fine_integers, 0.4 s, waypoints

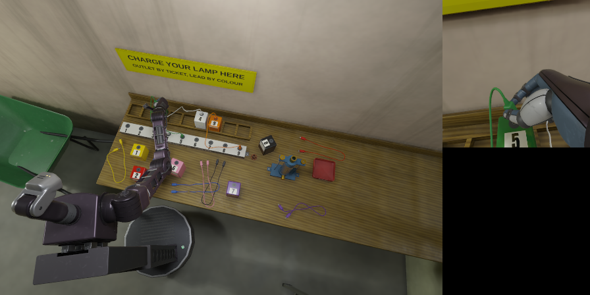R 706 -208 168, 51 53 -68, 73 -68 2, 2, tips 15 29 105, 15 49 105, 5 38 52, -9 36 47, -18 35 43. Base. Camera -108 -501 1387, 37 -3 -93, -12 -99 -1
70636,-20836,16818,-24107,-10572,-10678,242,1509,2870,10461,1452,4933,10544,509,3811,5245,-882,3566,4732,-1829,3475,4301,0,0,0

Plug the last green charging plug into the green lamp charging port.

71826,-21148,14399,-24530,-9748,-10677,0,1684,5065,9564,1753,2865,9564,508,3812,5237,-900,3589,4724,-1775,3401,4363,2,-20,-1
